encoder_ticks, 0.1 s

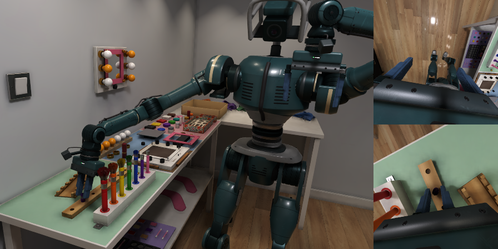R joints 44 47 -39 57 59 -67 -2, 573 -475 46, 30 0 -95, -2 -100 -1, 25. L joints 133 43 -102 107 -56 98 -117, 379 173 438, 0 0 -100, 0 -100 0, 110. Torso joints 459. Base. Camera 1166 226 556, -85 -45 -27, -48 88 5
2548,2582,1600,2691,2724,1286,2030,25,3558,2541,882,3264,1414,3163,713,110,459,0,0,2048

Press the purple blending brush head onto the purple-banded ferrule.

2544,2574,1600,2677,2722,1300,2023,25,3558,2541,882,3265,1414,3163,713,110,459,0,0,2048
